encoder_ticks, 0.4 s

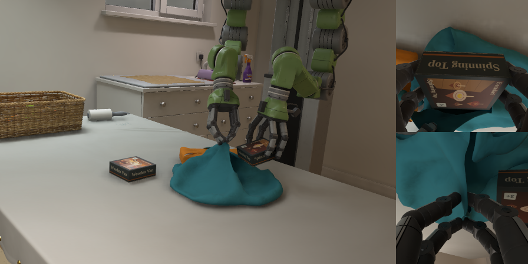R joints -37 -3 41 66 160 93 45, 490 155 851, 27 38 -89, -82 58 -1, 0, tips 18 -8 148, 18 6 148, -18 4 147, -18 -5 147. L joints 11 -26 35 103 53 -129 -74, 401 233 831, 16 -7 -98, 37 93 -1, 86, tips 18 52 146, 18 -50 146, -18 -51 147, -18 51 146. Torso joints 726. Camera 1296 870 1123, -68 -70 -23, -72 69 7
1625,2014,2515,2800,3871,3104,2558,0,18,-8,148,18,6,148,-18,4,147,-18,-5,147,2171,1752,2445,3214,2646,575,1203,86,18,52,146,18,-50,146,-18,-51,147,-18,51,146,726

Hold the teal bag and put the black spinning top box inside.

1627,2009,2517,2805,3874,3102,2556,0,18,23,128,18,-37,117,-18,-35,117,-18,35,117,2132,1770,2428,3196,2615,614,1215,72,18,33,146,18,-20,143,-18,-21,144,-18,21,144,726
